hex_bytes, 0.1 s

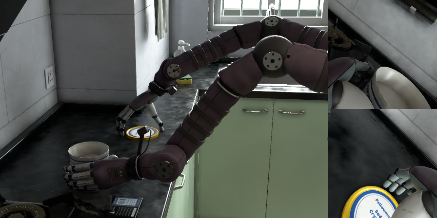R -83 602 1525, -2 100 -4, -97 -3 -25, 114, tips 15 -31 134, 21 115 137, 4 115 137, -13 116 132, -29 117 114. L -207 548 1148, -55 31 77, 81 0 58, 114, tips 15 25 137, 21 -109 141, 4 -109 140, -13 -110 136, -28 -111 118. Camera 611, 0 32 95, 100 1 0

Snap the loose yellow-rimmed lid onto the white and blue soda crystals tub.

8008008008008008000008008008008008008008008008008008008008008008008008008008008008000008007D081880084080080083F80080084080080083381A
